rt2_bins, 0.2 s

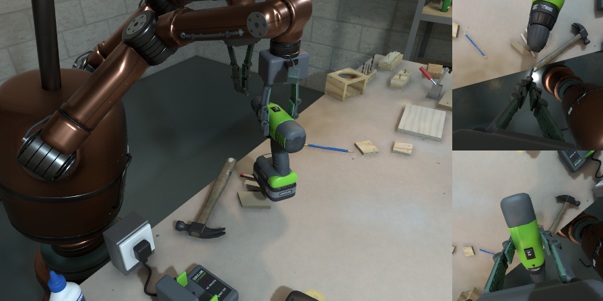R 670 -247 265, -1 5 -100, -97 -26 0, 56. L 608 -47 282, 0 0 -100, -97 -26 0, 11. Camera 484 -984 722, 6 81 -58, 100 -10 -2

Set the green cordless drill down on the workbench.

0 128 128 128 128 128 128 169 128 127 128 128 128 128 255
